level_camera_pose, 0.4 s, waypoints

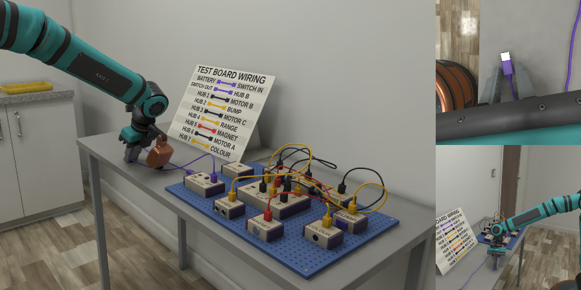R -273 423 1159, -36 89 28, 60 0 80, 22. Camera 1199, 0 31 95, 100 0 0
R432606540464589528560500580022

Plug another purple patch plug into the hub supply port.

R432605540464589527560500580000
